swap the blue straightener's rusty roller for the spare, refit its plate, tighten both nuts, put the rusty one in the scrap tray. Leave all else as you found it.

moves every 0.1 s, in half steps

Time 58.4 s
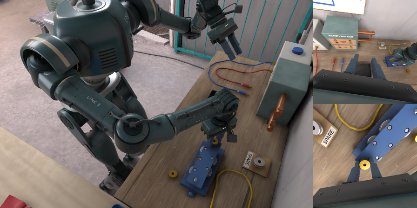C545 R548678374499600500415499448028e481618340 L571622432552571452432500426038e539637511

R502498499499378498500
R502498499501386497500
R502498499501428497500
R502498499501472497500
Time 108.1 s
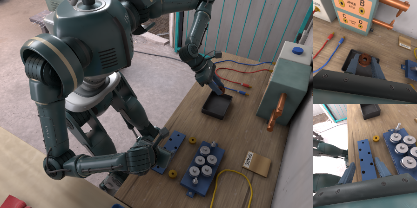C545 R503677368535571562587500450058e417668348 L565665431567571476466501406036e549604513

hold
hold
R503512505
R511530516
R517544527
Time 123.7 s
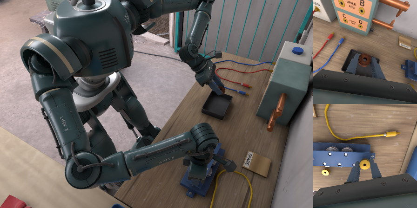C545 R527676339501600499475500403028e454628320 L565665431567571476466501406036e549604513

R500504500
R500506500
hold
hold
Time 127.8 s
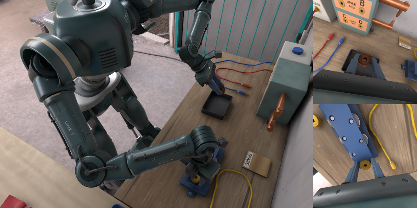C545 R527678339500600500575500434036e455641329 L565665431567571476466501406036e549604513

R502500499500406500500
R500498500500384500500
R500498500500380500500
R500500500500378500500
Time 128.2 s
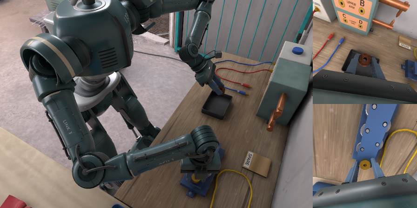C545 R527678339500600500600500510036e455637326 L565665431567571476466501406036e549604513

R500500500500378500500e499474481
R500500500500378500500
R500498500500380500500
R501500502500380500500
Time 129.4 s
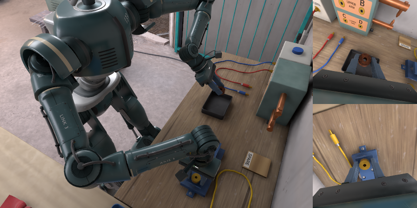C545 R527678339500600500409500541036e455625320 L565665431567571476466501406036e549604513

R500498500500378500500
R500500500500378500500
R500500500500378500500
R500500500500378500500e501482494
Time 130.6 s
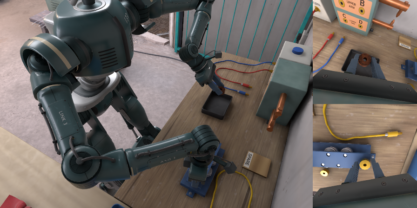C545 R527677339500600500476500403036e455619318 L565665431567571476466501406036e549604513

hold
hold
R500500500
R500500500500508500500
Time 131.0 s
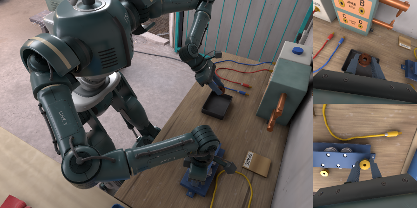C545 R527677339500600500475500403028e455619318 L565665431567571476466501406036e549604513

R500500500500548500500
R500500500500592500500
R500500500500616500500e498506501
R500500500500622500500
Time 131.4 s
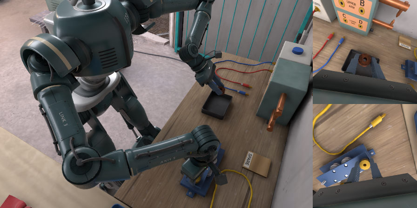C545 R527677339500600500421500438028e455621318 L565665431567571476466501406036e549604513

R500500500500622500500
R500500500500622500500
R500500500500622500500
R500500500500620500500
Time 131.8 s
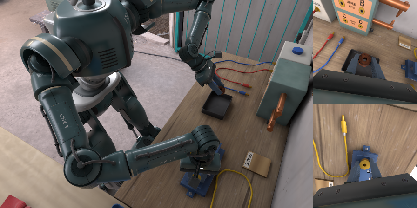C545 R527677339499600500402500521028e455623319 L565665431567571476466501406036e549604513

R500500500500620500500e498512504
R500500500500622500500
R500500500500622500500
R500500500499622498500
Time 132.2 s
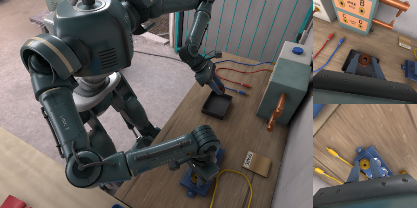C545 R527677339499600500444500583028e455627320 L565665431567571476466501406036e549604513

R500500500499622498500e499514506
R498500501500622500500
R498500501500622500500
R498500501500622500500
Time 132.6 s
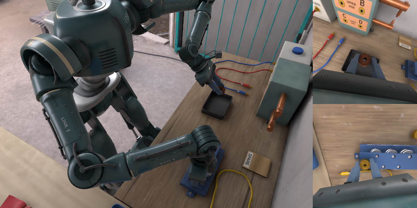C545 R527678339499600500538500593028e455630322 L565665431567571476466501406036e549604513

R498502501499620498500
R498502501500620500500e498516508
R498502501500622500500
R498502501500622500500
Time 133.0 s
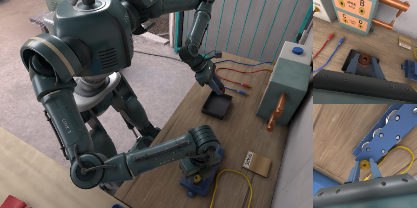C545 R527678339500600500595500531028e455634324 L565665431567571476466501406036e549604513

R498502501500622500500
R498502501500622500500
R498502501500622500500
R498502501500612500500e500520514
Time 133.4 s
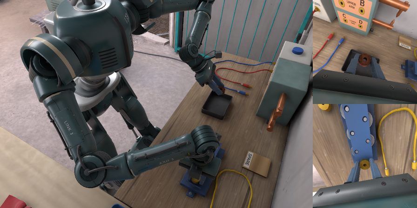C545 R527678339500600500590500456028e455639328 L565665431567571476466501406036e549604513

R498502501500572500500
R498502501500530500500
hold
hold
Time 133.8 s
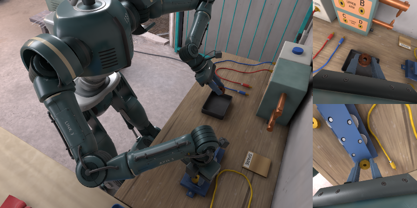C545 R527678339500600500571500430028e455641329 L565665431567571476466501406036e549604513

R498502501500498500510
R498502501500498500508
hold
hold
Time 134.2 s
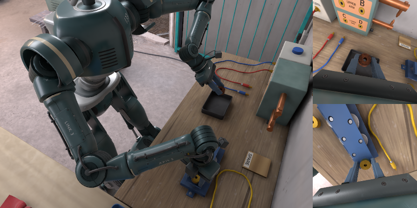C545 R527678339499600500571500430036e455641329 L565665431567571476466501406036e549604513

R502498499500492500500
R502498499500452500500
R500500500500406500500
R500500500500384500500
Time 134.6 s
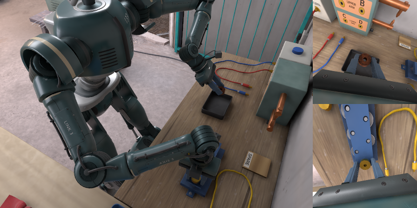C545 R527678339499600500595500467036e455639328 L565665431567571476466501406036e549604513

R500500500500380500500
R500500500500380500500e496472481
R500500500500378500500
R500498500500378500500
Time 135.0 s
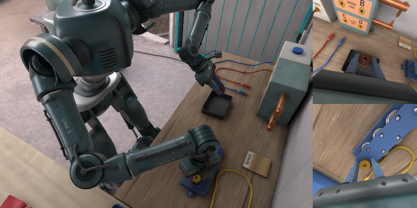C545 R527678339500600499586500551036e454634324 L565665432567571476466501406036e549604513

R500500500501378502500
R500500500501380502500
R500500500500380500500
R500500500500378500500
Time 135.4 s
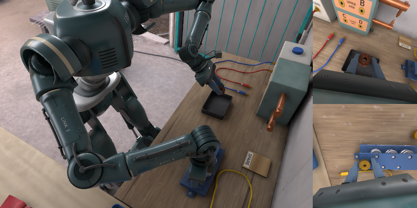C545 R527678339500600500516500599036e454630322 L565665431567571476466501406036e549604513

R500498500500378500500
R500500500500380500500e500478490
R500500500500378500500
R500500500500378500500
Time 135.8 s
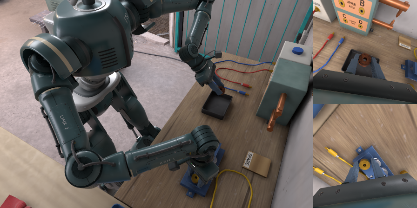C545 R527678339500600500434500575036e455626320 L565665431567570476466501406036e549604513

R500498500500378500500
R500500500500380500500
R500500500500380500500
R499500498500378500500
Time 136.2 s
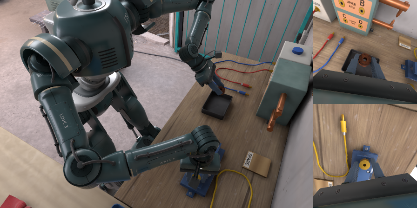C545 R527678339500600500400500499036e455624319 L565665431567571476466501406036e549604513

R500498500500378500500e500480493
R500500500500378500500
R500500500500378500500
R500500500499380498500
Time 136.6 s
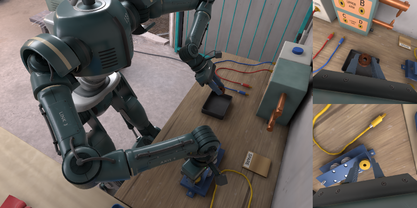C545 R527678339500600500429500430036e455620318 L565665431567571476466501406036e549604513

R500500500500386500500
R500500500500426500500
hold
hold
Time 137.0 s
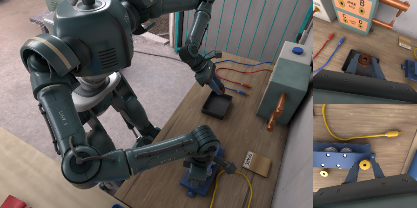C545 R527678339500600500476500403036e455619318 L565665431567571476466501406036e549604513

R500500500500500500500
hold
hold
R500500500500500500464
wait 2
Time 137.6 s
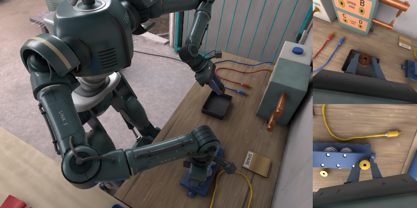C545 R527678339500600500476500403028e455619318 L565665431567571476466501406036e549604513

hold
R500500500500508500500
R500500500500548500500
R500500500500594500500e501504502
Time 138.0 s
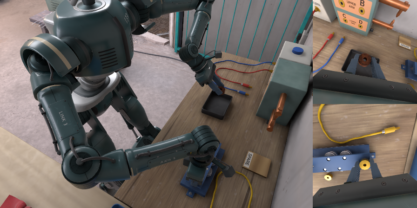C545 R527678339500600500463500407028e455620318 L565665432567571476466501406036e549604513

R500500500500616500500
R500500500500620500500
R500500500500622500500
R500500500500622500500
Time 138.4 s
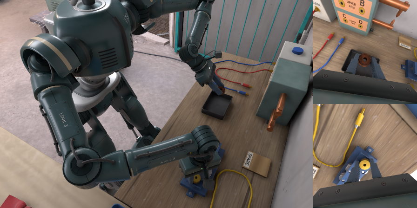C545 R527678339500600500403500477028e455622319 L565665432567571476466501406036e549604513

R500500500500622500500
R500500500500622500500e499508503
R500500500500622500500
R500500500500622500500
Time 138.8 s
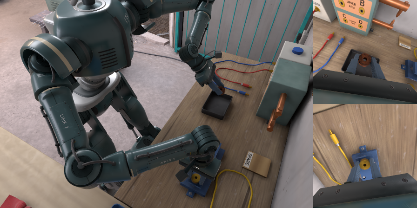C545 R527678339499600500420500560028e455624319 L565665431567571476466501406036e549604513

R500500500500622500500
R499500498500620500500
R498500501500622500500
R498500501500622500500
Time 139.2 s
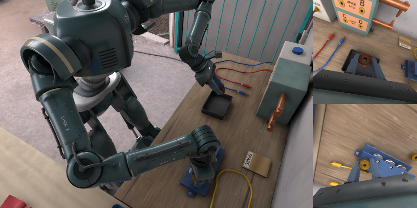C545 R527678339499600500484500599028e455628321 L565665432567571476466501406036e549604513

R498500501500622500500e499514506
R498500501500622500500
R498500501500620500500
R498500501500620500500
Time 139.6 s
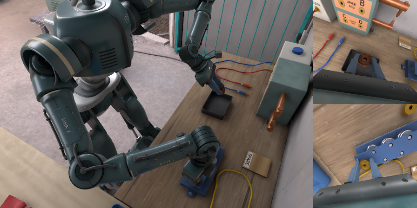C545 R527678339500600500573500569028e455632323 L565665431567571476466501406036e549604513

R498500501500622500500
R498500501500622500500
R498500501500620500500e499518513
R498500501500622500500
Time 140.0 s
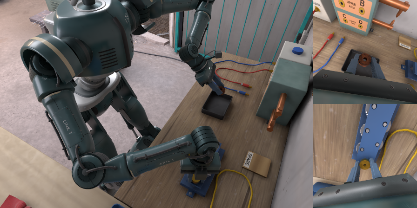C545 R527678338500600500599500488028e455637326 L565665431567571476466501406036e549604513

R498500501500622500500
R498502501500614500500
R498502501500572500500
R498500501500528500500
